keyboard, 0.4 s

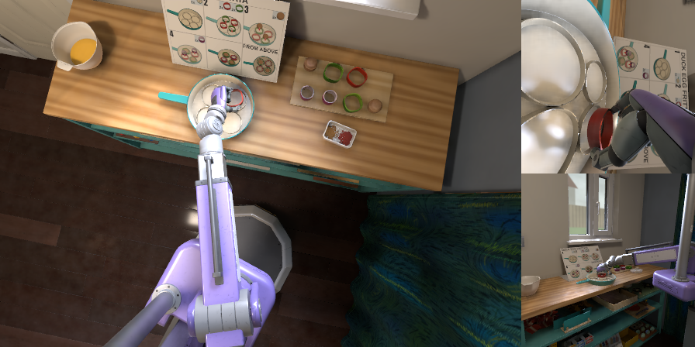R -111 1064 375, 60 73 32, -48 0 88, 37, tips 15 8 122, 15 88 122, 7 32 70, -8 28 64, -17 31 56. Base. Camera 1105, 0 100 8, 100 0 0

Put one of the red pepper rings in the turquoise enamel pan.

> f13 x15
